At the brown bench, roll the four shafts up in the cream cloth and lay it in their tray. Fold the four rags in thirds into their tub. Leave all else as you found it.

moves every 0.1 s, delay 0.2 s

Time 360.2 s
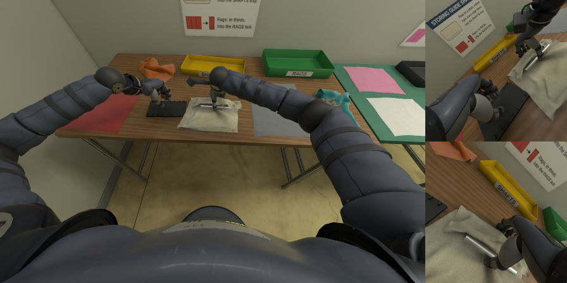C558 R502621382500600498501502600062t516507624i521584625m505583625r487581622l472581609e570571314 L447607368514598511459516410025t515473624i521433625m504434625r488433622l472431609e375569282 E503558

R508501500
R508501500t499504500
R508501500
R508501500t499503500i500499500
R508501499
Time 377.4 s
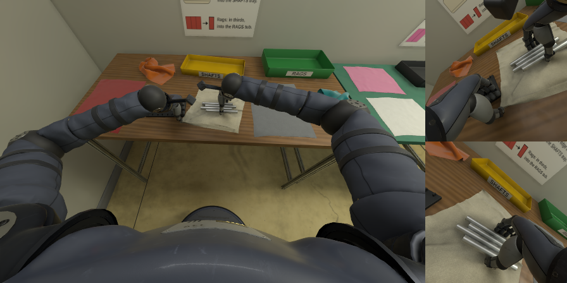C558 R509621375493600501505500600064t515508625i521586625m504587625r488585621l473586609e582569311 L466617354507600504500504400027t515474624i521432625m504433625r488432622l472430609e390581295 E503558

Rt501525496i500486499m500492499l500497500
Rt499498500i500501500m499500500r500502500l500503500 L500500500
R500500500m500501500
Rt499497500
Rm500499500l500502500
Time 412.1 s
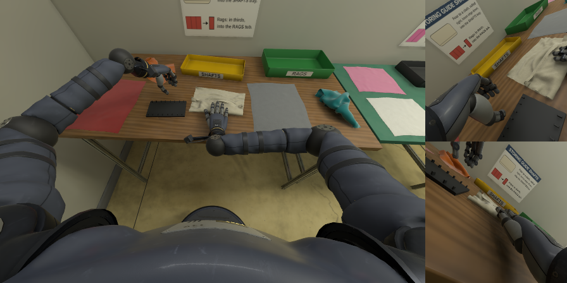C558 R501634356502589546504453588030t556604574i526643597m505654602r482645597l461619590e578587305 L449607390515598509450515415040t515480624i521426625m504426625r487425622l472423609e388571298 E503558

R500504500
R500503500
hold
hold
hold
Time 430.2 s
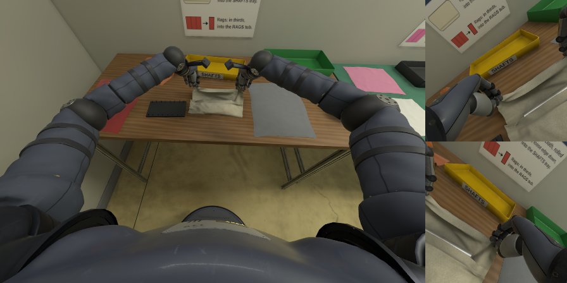C558 R530609395491599507500493600000t517551620i524554625m504553625r488549621l472551609e591562309 L478609397509599506488507401000t515448619i524448624m505447624r487450622l472448609e413572314 E503558

R500491493 L500491492
R499492492i499482492 L499491492e493493499
R499492492i499482492 L500491492
R500492492t502518490 L500492492
R500492492 L500493492
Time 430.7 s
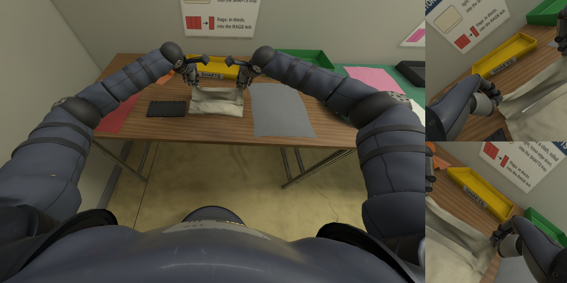C558 R530605391491599507500493600000t517551620i525554625m504553625r488549621l472551609e594560308 L478604393509599506488507401000t515448619i524448624m505447624r487450622l472448609e410569313 E503558

R500493492i499482492 L499492492
R499494492 L499493492
R499494492 L500494492
R500495492 L500495492
R500495492 L499495492
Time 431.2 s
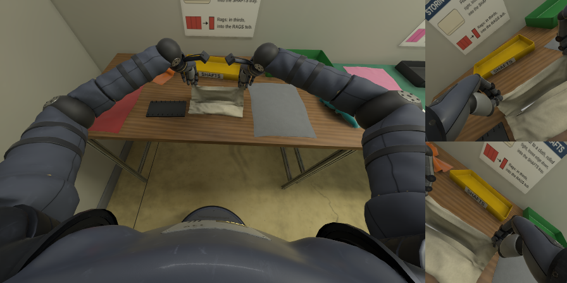C558 R530601387491599507500493600000t516551620i518557626m504553625r488549621l472551609e596559307 L478600389509599506488507401000t515448619i524448624m505447624r487450622l472448609e407568312 E503558

R500495492 L499496492
R499495492 L500496491
R500496491 L500496491
R500496491 L499496492
R500496492 L499496492
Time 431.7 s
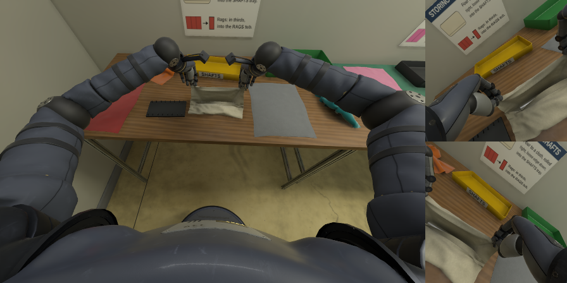C558 R530599382491599507500493600000t516551620i518557626m504553625r488549621l472551609e599558305 L477598385509599506488507401000t515448619i524448624m505447624r487450622l472448609e405568311 E503558

R499496493 L500496492
R500497495 L500497495
hold
hold
hold
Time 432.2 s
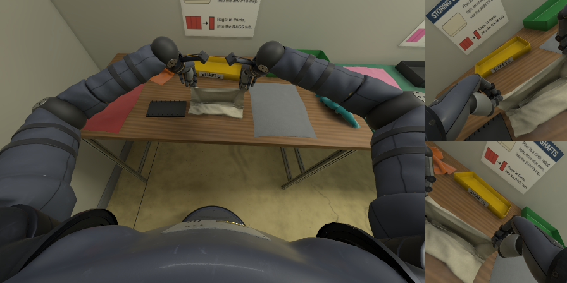C558 R529597379491599507500493600000t516551620i518557626m504553625r488549621l472551609e600558304 L477597382509599506488507401000t515448619i524448624m505447624r487450622l472448609e404568311 E503558

hold
hold
R499499500
hold
hold
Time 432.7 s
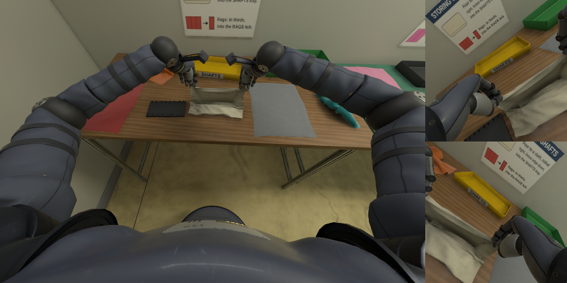C558 R529597379491599507500493600000t516551620i518557626m504553625r488549621l472551609e600558305 L477597382509599505488507401000t515448619i524448624m505447624r487450622l472448609e404567311 E503558

hold
hold
hold
hold
hold
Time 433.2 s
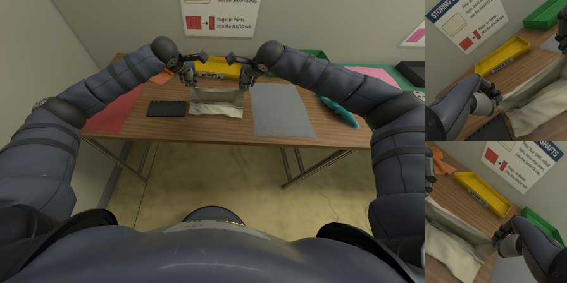C558 R529597379491599507500493600000t516551620i518557626m504553625r488549621l472551609e600558305 L477597382509599505488507401000t515448619i524448624m505447624r487450622l472448609e404567311 E503558

hold
hold
hold
R500499497e502497499 L500499497
R500498494e505496497 L500498493
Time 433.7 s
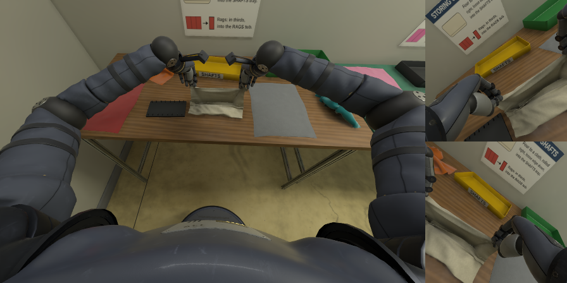C558 R529597379491599507500493600000t516551620i518557626m504553625r488549621l472551609e600558305 L477597382509599505488507401000t515448619i524448624m505447624r487450622l472448609e404567311 E503558

R500497492 L499498492
R500497491 L499498492
R500498492 L499498492
R500498493 L500498492
R499498493 L500498492
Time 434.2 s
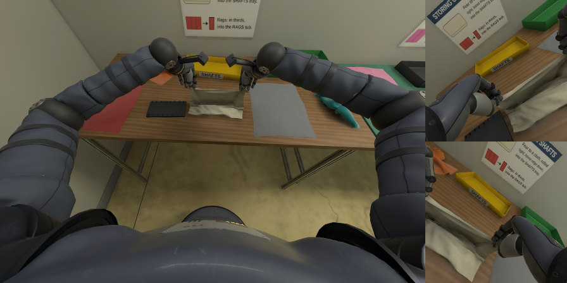C558 R529597376491599507500493600000t516551620i518557626m504553625r488549621l472551609e602557303 L477596378509599506488507401000t515448619i524448624m505447624r487450622l472448609e402568309 E503558

R499498492 L500498492
R500498492 L499498492
R500498492 L499498492
R499499491 L500499492
R499499491 L500499492
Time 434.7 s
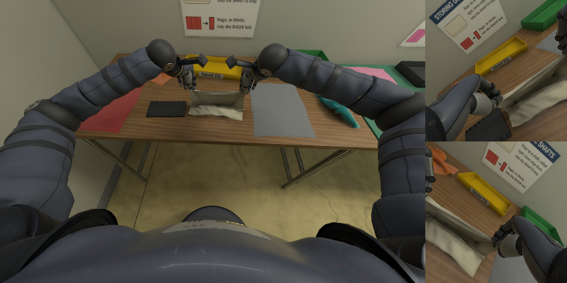C558 R529596372491599507500493600000t516551620i518557626m504553625r488549621l472551609e603557302 L477595374509599506488507401000t515448619i524448624m505447624r487450622l472448609e400568308 E503558

R500500491 L500500491
R500500491 L500500491
R500500491 L500500491
R500499491 L499499491
R499500491 L499500491
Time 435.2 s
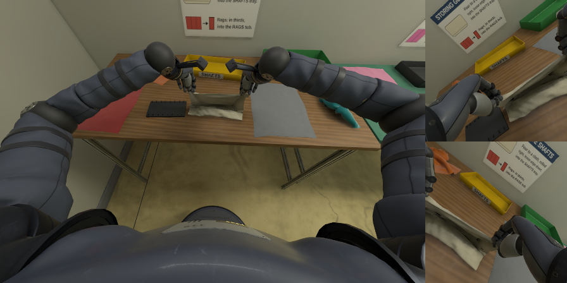C558 R529596367491599507500493600000t516551620i518557626m504553625r488549621l472551609e605557301 L477595369509599506488507401000t515448619i524448624m505447624r487450622l472448609e398568307 E503558

R499500492 L499500492
R500500495 L500500495
L500499498
hold
hold
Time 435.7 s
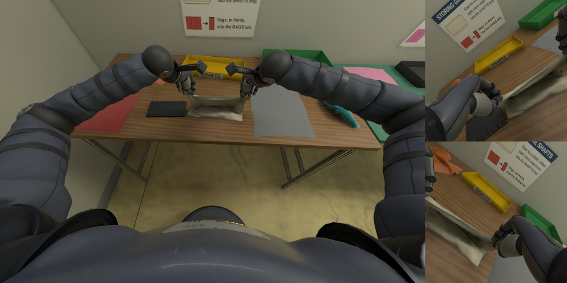C558 R529596364491599507500493600000t516551620i518557626m504553625r488549621l472551609e606557300 L476595366509599506488507401000t515448619i524448624m505447624r487450622l472448609e397568306 E503558

R499500495 L500501495
R499501490 L500502491
R500503489e504499497 L499503489
R500503489e504499497 L499503489
R499504490e504501497 L499505490
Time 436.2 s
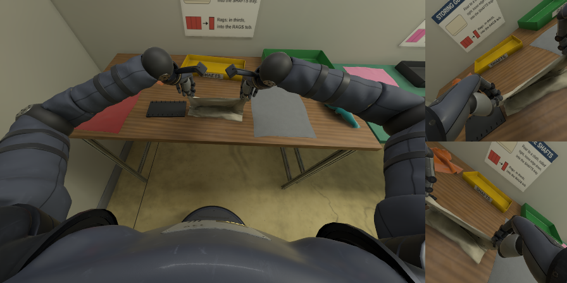C558 R528596361491599507500493600000t516551620i518557626m504553625r488549621l472551609e607557300 L476596363509599506488507401000t515448619i524448624m505447624r487450622l472448609e396569305 E503558

R499506491e502503498 L499506491
R499507491e503503498 L500507491e496500497
R500507491 L500507491
R500507492 L500506492
R499507492 L499508492
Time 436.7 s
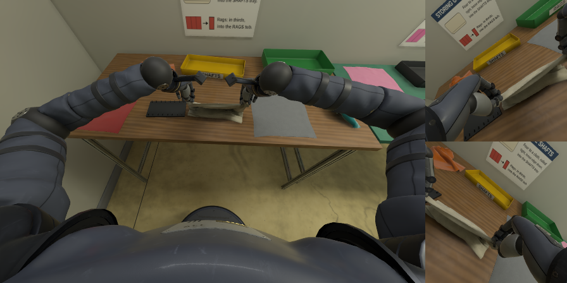C558 R528599356491599507500493600000t516551620i518557626m504553625r488549621l472551609e608558298 L476599358509599506488507401000t515448619i524448624m505447624r487450622l472448609e394570304 E503558

R499507492 L499508492
R500508492 L499508492
R500508493 L500508493
R500508494 L500509494
R500509495 L500510495
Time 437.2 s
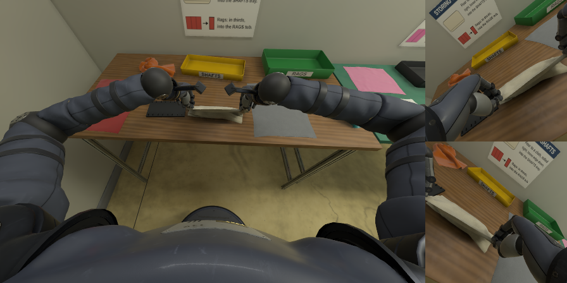C558 R528603352491599507500493600000t516551620i518557626m504553625r488549621l472551609e609561297 L476603354509599506488507401000t515448619i524448624m505447624r487450622l472448609e393572302 E503558

R499509495 L500510495
R499509495 L500509495
R500509495 L500509495
R500509495 L500509496
R500509496 L499509497
